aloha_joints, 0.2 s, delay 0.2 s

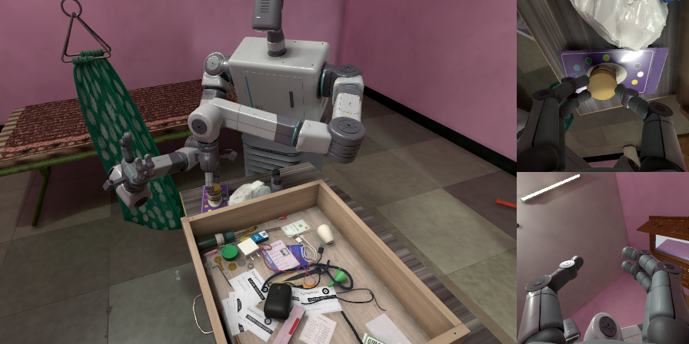R joints 57 -4 7 72 140 -66 84, 773 -111 307, 18 47 86, 36 79 -50, 56, tips 0 -37 146, 12 36 146, -12 36 147. L joints 101 16 -80 103 84 -97 -70, 579 -48 71, -1 -4 -100, 91 41 -2, 34, tips 0 25 145, 12 -27 146, -12 -24 146. Torso joints 107. Camera 1211 411 673, -74 -34 -58, -41 91 -3
[1.761, 0.278, -1.401, 1.791, 1.474, -1.689, -1.227, 0.27, 0.000, 0.025, 0.145, 0.012, -0.027, 0.146, -0.012, -0.024, 0.146, 0.991, -0.064, 0.125, 1.262, 2.446, -1.155, 1.467, 0.44, 0.000, -0.037, 0.146, 0.012, 0.036, 0.146, -0.012, 0.036, 0.147, 0.107]

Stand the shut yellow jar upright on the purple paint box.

[1.755, 0.280, -1.405, 1.791, 1.467, -1.684, -1.229, 0.15, 0.000, -0.012, 0.125, 0.012, 0.008, 0.131, -0.012, 0.006, 0.134, 0.990, -0.064, 0.125, 1.262, 2.446, -1.155, 1.467, 0.45, 0.000, -0.037, 0.146, 0.012, 0.036, 0.146, -0.012, 0.037, 0.147, 0.107]
